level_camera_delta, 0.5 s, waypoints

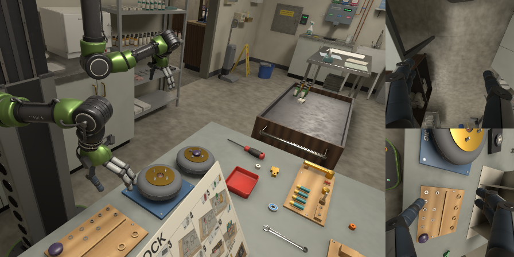R -164 531 537, 46 89 -6, 85 -46 -25, 98, tips 0 -58 145, 12 57 147, -12 57 146. L -110 454 1229, 9 99 10, -79 1 61, 126, tips 0 75 145, 12 -74 147, -12 -74 147. Base. Camera 648, 6 50 86, 99 -12 0

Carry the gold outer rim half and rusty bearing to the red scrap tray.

R556501552458373526501t500500500i500500499m500500500 L500500500 B500500500
